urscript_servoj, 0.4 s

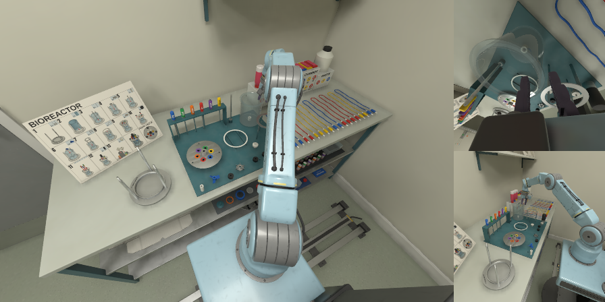R joints 34 56 -3 53 -10 83 -24, 641 -358 169, 12 14 -98, -63 -75 -18, 30. Torso joints 528. Base. Camera 9 150 710, 56 -28 -78, -45 -90 0
servoj([0.5864, 0.9851, -0.0448, 0.9309, -0.1770, 1.4428, -0.4107])
rq_move(150)
set_torso([0.528])
set_base([0.000, 0.000, 0.0000])

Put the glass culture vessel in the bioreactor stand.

servoj([0.5969, 1.0140, -0.0353, 0.9757, -0.1382, 1.3412, -0.3968])
set_base([0.000, 0.000, 0.0001])
